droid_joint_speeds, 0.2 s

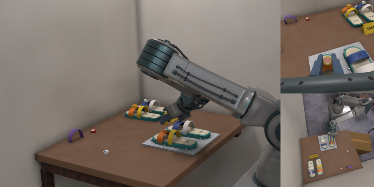R joints -23 62 -70 125 134 63 70, 579 -244 92, 76 -18 -63, -23 -97 0, 21. Torso joints 485. Base. Camera -275 1163 665, 54 -79 -27, -83 -55 -5

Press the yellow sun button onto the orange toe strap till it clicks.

[-0.07, 0.07, 0.06, 0.10, 0.15, 0.05, -0.09, 1.00, 0.005, 0.000, 0.000, 0.00]
